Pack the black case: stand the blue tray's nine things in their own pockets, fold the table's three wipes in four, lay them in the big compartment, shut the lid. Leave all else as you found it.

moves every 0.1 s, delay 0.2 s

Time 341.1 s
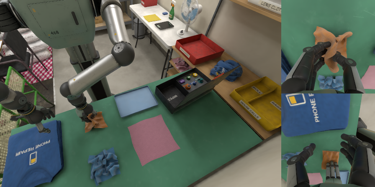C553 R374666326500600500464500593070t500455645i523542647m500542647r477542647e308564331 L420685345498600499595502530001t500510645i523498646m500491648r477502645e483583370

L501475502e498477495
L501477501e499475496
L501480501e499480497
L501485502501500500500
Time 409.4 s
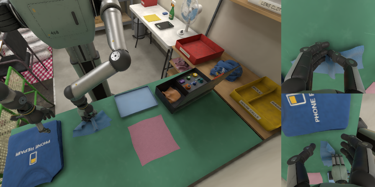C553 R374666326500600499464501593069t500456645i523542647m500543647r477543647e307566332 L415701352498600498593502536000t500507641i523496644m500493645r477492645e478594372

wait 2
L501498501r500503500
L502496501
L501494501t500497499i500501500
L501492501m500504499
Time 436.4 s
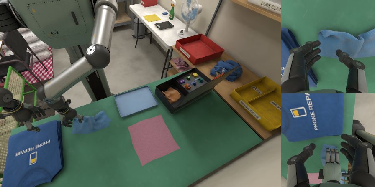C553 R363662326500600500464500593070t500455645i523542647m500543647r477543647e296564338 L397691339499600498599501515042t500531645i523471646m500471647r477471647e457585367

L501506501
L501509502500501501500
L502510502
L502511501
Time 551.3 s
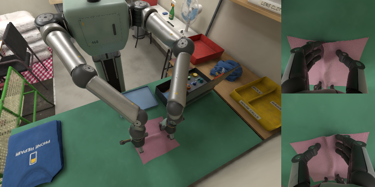C553 R497701309499600502464498593040t500471645i523528646m500528646r477527647e443596349 L543700326499600503536503407040t500530645i523473647m500472647r477472647e550589388

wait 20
R498501502 L499501501
R498502502 L499503501
R497502502 L499504501
R497501501 L499504502
Lt500501501
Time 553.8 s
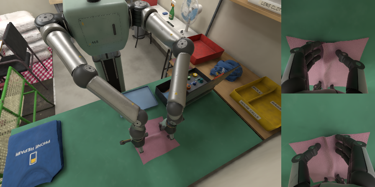C553 R497701309499600502464498593040t500471645i523528646m500528646r477527647e443597349 L543701326499600502536503407039t500529644i523472646m500472646r477472647e550590388

L498502502
R498501501
hold
R497501502t500499501 Lt500502501
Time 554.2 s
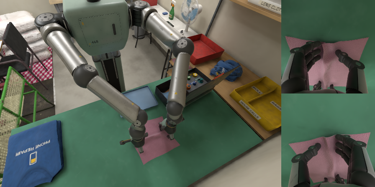C553 R497702309499600502464498593040t500471644i523528646m500528646r477528647e444597350 L543701326499600502536502407039t500529644i523472646m500472646r477472647e550590388

L499502502
hold
hold
Rt500501500i500498500m500498500r500498500 Lt500499501i500502500m500502500r500502500
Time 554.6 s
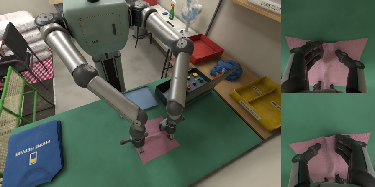C553 R497702309499600502464498593039t500471645i523528646m500528646r477528647e444597350 L543701326499600502536502407039t500529645i523472646m500472646r477472647e550590388

Rt500504500i500495500m500495500r500495500 L498501502t500496500i500505500m500505500r500505500
hold
Rt500504500m500495500r500495500 Lt500495500i500505500m500505500r500505500
Rt500505500i500495500m500495500r500495500 L498502503i500505500m500505500r500505500
Ri500495500m500495500r500495500 Lt500499500i500505500r500505500
R497501502t500505500i500495500m500495500r500494500 Lt500501500i500505500m500505500r500505500
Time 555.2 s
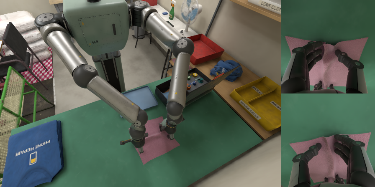C553 R497702308499600502464498593033t500473645i523525647m500524646r477524647e443597350 L543701326499600502537502407033t500528645i523477646m500477646r477477647e550590388

Rt500505500i500495500m500495500r500494500 L498501503i500505500m500505500r500505500
Rt500505500i500494500m500495500r500494499 Li500505500r500505500
Rt500505500i500494500m500495500r500498499 L499502502i500505500m500505500r500505500
Rt500505500i500494500m500495500 Li500505500m500505500r500505500
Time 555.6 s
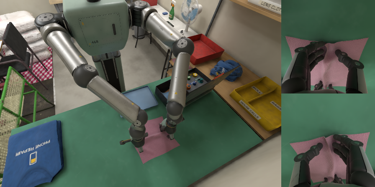C553 R497702309499600502464498593024t500477645i523522647m500518647r477522647e444597350 L543700326499600502536502407029t500529645i523482646m500482646r477482647e550590388

R498500501t500505500i500498499m500495500 Li500505500r500505500
Rt500505500m500495500 Li500505500m500505500r500505500
R498501500t500506500m500495500 Li500505500m500505500r500505500
Rm500495500 Li500505500m500505500r500505500
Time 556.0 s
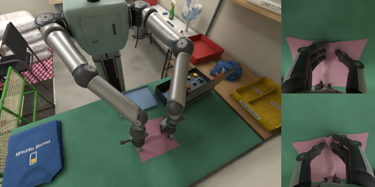C553 R497701309499600502464497593012t500482645i523519647m500512647r477520646e444597350 L543701326499600502536502407023t500529645i523489647m500488646r477488647e550590388

R497501503t500506500m500495500 Li500505500m500505500r500505500
Rt500506499m500494499 Li500505500m500505500r500505500
Rt500507499m500494499 Li500506500m500505500r500506500
Rt500507499m500493499 Li500506500m500505500r500506500
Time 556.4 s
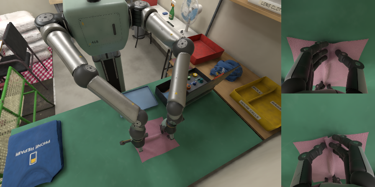C553 R497701308499600502464498593005t500486646i523519646m500508647r477520646e443597349 L543701326499600502536502407018t500529645i523493647m500493647r477494647e550590388

Rt500503499m500498499 Lt500499500i500502499m500501500r500501499
Rt500509496i500496499m500494497r500496499 L499502501t500492498i500505497m500503498r500504497
Rt500515493i500493498m500491496r500493498 Lt500485496i500507496m500505497r500506496
R498501502t500517492i500492498m500489496r500492498 Lt500483495i500508496m500507496r500507496
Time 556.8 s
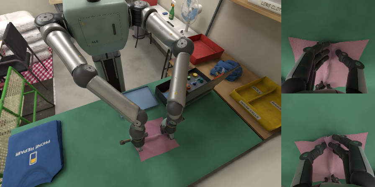C553 R497701309499600502464498593003t500487646i523519646m500507648r477520646e443597350 L543700326499600502536503407015t500530645i523496648m500497647r477498647e550590388

Lm500505498r500505498
Lt500490497i500504499m500505498r500504499
Rr500498499
Rt500514493i500499500m500488496 L499501501t500492498i500502500m500506498r500503500
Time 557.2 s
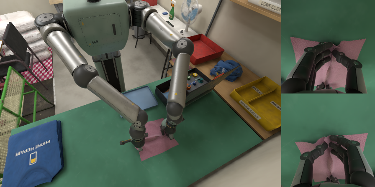C553 R497701309499600502464498593000t500491645i523512644m500509647r477513645e444597350 L542701326499600503536503407001t500519642i523504643m500500645r477504643e550590388

L499502501m500507498
Rr500499500 Li500502500r500503499
Lt500491498m500508498
Lt500491497
Ri500499500 L499501501
R498502502 Lt500490497m500508497
hold
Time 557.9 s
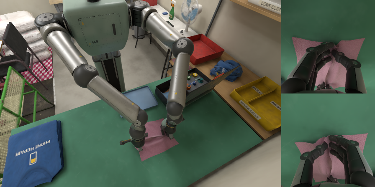C553 R497701308499600502464498593000t500491645i523510644m500509647r477511644e444597350 L542700326499600503536503407001t500518643i523507643m500500646r477506644e550590388

R497501502
Rm500487496
Lt500490496
hold
hold
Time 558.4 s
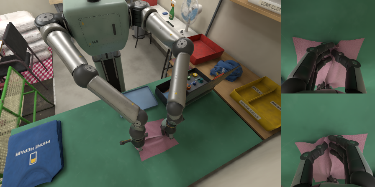C553 R497701309499600502464498593000t500491645i523510644m500509647r477511644e444597350 L543700326499600503536503407001t500518643i523507643m500499646r477506644e550590388

L499501502
hold
hold
R498501502
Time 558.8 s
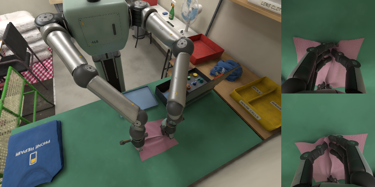C553 R497701309499600502464498593000t500491645i523510644m500509647r477511644e444597350 L542700326499600503536503407000t500517643i523507643m500499646r477506643e550590388

R498499502 L499500501
R498497502 L499498501
R498495502 L498495501499500499500
R499492502499500499500t500514493r500499500 L498492501
R499490502 L498491501
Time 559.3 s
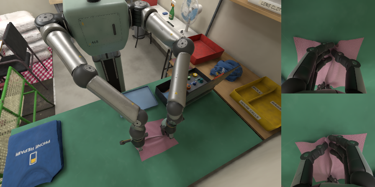C553 R497701309499600502464498593000t500492644i523510644m500509648r477511644e443596349 L542700326499600502536502407000t500516643i523507643m500499647r477507643e551589388

R498491503t500513494i500499500m500485494 L497491501
R498491503 L497491501
R499491502 L498491501
R499491502t500513494r500499500 L499491502
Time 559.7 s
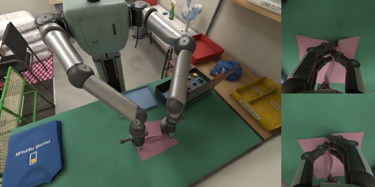C553 R497698309500600501464499593000t500493644i523509644m500511649r477510644e441594347 L542697326499600502536502407000t500516643i523507643m500499647r477507643e552587389

R498492502 L498492502
R498492501 L498492501
R498493501i500499500m500483494 L498492501
R498494502r500499500 L498494501
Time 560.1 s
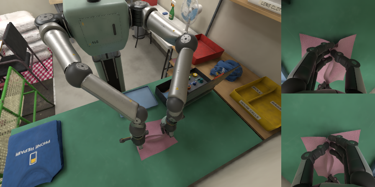C553 R497694309500600501464499593000t500494644i523509644m500511649r477510644e440591346 L541693327499600502536502407000t500516643i523507643m500498647r477507643e553585389

R499496502m500483493 L499496501
Rt500513494
R498499502i500499500m500483493r500499500
hold
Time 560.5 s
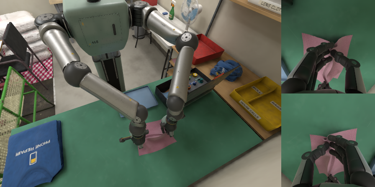C553 R498692309500600501464499593000t500495644i523508644m500510650r477509644e439589345 L541691326500600502536502407000t500515643i523507643m500498647r477507643e553584390

hold
R498493501m500482493r500499500 L498494501
R498487501 L497487501
R497482500t500513493 L497481501
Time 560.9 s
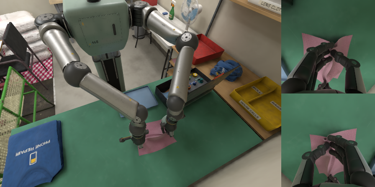C553 R498692309500600501464499593000t500495644i523507644m500511650r477508644e439589345 L541691326499600502536502407000t500515643i523507643m500498647r477507643e553584390

R495478500501500500500i500499500 L497478501
R494477499 L495476500
R493477498 L494477499
R491478498 L492478498
